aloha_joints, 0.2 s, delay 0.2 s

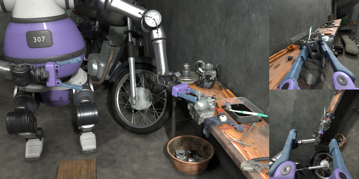R joints 59 12 -85 73 -17 25 -20, 500 174 220, 5 100 -7, 8 -7 -99, 100. L joints 37 65 -104 64 -52 -66 -8, 453 686 36, 86 50 -4, 50 -86 5, 40. Torso joints 7. Camera 1535 204 615, -89 16 -42, 19 98 -3
[0.645, 1.133, -1.823, 1.112, -0.900, -1.154, -0.142, 0.40, 1.032, 0.201, -1.482, 1.282, -0.288, 0.433, -0.351, 1.00, 0.007]

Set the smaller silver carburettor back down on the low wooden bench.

[0.630, 1.237, -1.819, 1.310, -0.900, -1.232, -0.213, 0.40, 1.032, 0.202, -1.482, 1.282, -0.288, 0.433, -0.351, 1.00, 0.007]
